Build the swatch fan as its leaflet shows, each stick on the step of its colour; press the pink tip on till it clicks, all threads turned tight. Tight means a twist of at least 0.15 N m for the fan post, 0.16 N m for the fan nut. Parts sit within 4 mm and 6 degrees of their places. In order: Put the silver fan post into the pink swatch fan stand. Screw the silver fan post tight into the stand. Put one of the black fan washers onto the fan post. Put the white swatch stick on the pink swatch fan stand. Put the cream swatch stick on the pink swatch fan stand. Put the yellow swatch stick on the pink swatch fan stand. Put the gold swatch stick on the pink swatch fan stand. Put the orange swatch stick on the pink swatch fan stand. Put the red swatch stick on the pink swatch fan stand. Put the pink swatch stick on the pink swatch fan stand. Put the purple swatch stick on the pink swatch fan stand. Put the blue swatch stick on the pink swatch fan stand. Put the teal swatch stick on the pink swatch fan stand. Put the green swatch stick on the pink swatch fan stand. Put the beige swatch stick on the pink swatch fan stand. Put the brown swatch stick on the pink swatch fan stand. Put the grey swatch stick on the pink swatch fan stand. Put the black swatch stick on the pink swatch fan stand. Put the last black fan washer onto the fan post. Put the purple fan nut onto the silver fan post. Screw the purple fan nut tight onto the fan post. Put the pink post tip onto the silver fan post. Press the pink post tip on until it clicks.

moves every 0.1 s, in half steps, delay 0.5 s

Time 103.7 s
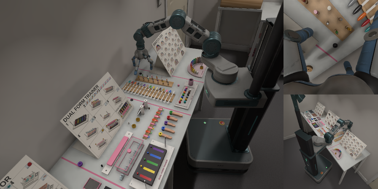C543 R484718560500600500410500544124t500430658i624500638m500573658r376500638e548624542

Rt500512500m500488500
Rt500512500m500488500
Rt500513500m500487500
Rt500513500m500487500
Rt500512500m500487500
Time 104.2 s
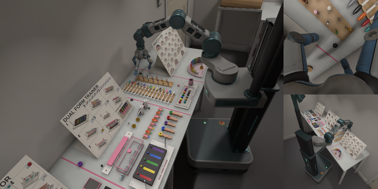C543 R484718560500600500410500544091t500448658i624500638m500557658r376500638e548624542

Rt500506500m500487500
Rt500502499m500496499
Rt500507498i499500501m500491497r502500501
Rt500503499i500500499m500496499r501500500
Rt500506498i498500501m500490497r502500502
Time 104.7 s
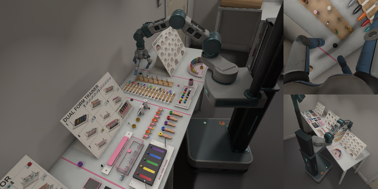C543 R484718560500600500410500544050t500469658i624500638m500538658r376500638e548624542

Rt500507497i495500505m500486495r505500504
Rt500499500i501500499m500500501r499500499
Rt500494503m500505503r498500498
R500500500501500498500t500493503
R500502500
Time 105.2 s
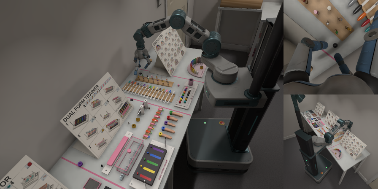C543 R484718560500600500410500544030t500478656i623500639m500526656r377500639e548624542

R498504499
R500504500
R500504500
R500506500500502500500
R500508500
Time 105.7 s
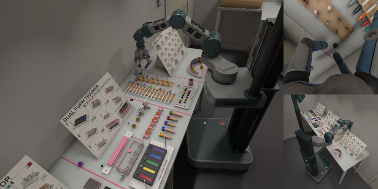C543 R484718560500600500410500544030t500476657i623500639m500524657r377500639e547624541

R500508500
R500508500
R500510500
R500510500500502500500
R500510500
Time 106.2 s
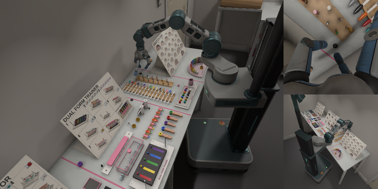C543 R484719560500600500410500544032t500475658i624500638m500525658r376500638e547624541

R500508500503502500500
R497508500
R493508503
R490510508501502498500
R489510509504502498500
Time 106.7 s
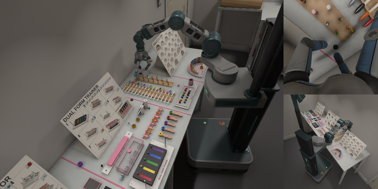C543 R484721560501600500411500545032t500475658i624500638m500525658r376500638e546625542

R484508509
R484506509503500500500
R485504511
R484504509
R488504506
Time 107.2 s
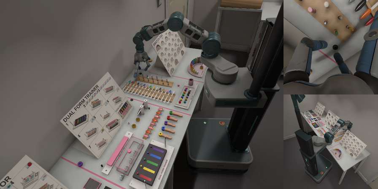C543 R483724561501600501411501547032t500475658i624500638m500525658r376500638e544627541

R491502506
hold
hold
R500500500
hold
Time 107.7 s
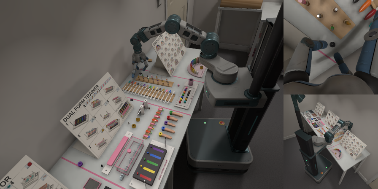C543 R478725563502600503412500547032t500475658i624500638m500525658r376500638e540631541

hold
R500506500
R500512500
R500522500
R500528500
R499528502
R499524502
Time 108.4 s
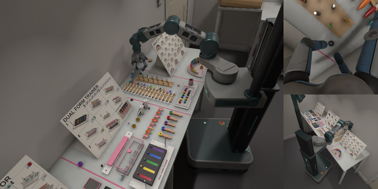C543 R477726564502600504412500547032t500475658i624500638m500525658r376500638e539632541

R500516500
R501510498
hold
hold
hold
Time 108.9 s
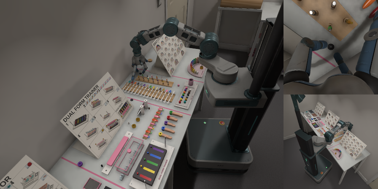C543 R477733564502600503412500547032t500475658i624500638m500525658r376500638e537635542

Rt500505500m500495500
hold
Rt500505500m500494500
Rt500505500m500494500
Rt500505500m500494500
Rt500505500m500494500
Rt500505500m500494500
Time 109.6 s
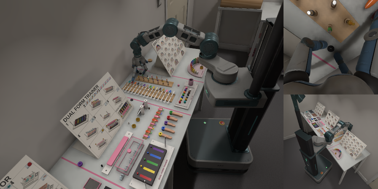C543 R477734564502600503412500547031t500476658i624500638m500525658r376500638e537636542

Rt500505500m500494500
Rt500506500m500494500
Rt500506499m500494499
Rt500506499m500494499
Rt500503498m500495497
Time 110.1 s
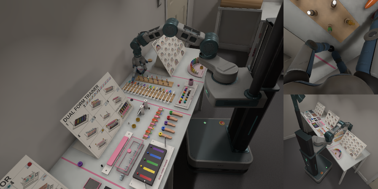C543 R477734564502600503412500547013t500484658i624500638m500516658r376500638e537636542

Rt500509495i497500502m500486492r504500503
Rt500514491i494500505m500478486r506500505
R500498500t500515491i493500506m500477485r507500505
R500486500i493500505r507500505
R500466500t500515491i493500505r507500505
R500442497i493500505r506500504
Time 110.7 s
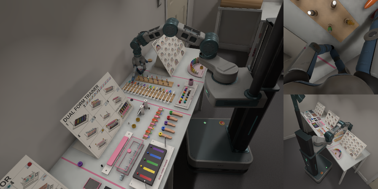C543 R477734564502600504412500547001t500490658i624500638m500510658r377500638e537636542

R495428482i493500505r506500504e514470488
R491426457i493500505r505500504e512470476
R490432434501502498500i493500504r505500503
R490438417i493500504r505500503
R494446408498502499500i493500504r506500504
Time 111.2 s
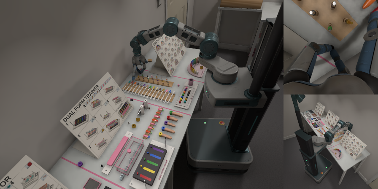C543 R477730564502600504412500547001t500490658i615500645m500510658r385500645e538634541

R502452403498504499500i493500504
R518456405500506500500i494500503r504500503
R534460406500508500500r506500503
R555466419498510499500
R575474435498510499500
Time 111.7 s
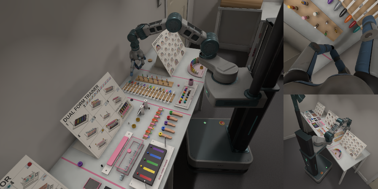C543 R475711549502600504412500548001t500490658i604500652m500510658r394500650e542622532

R591480457500510500500e582460494
R603484475498510499500
R608490493498510499500
R607494507500508497500
R607498519500506497500
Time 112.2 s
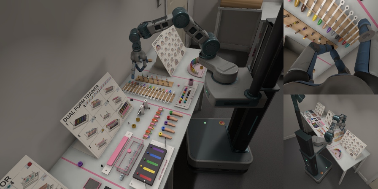C543 R482701527502600504415500553001t500490658i597500656m500510658r400500655e549613523

R605500527498504499500
R605500532498504499500
R604500536500504497500
R601502541
R599502543500502497500
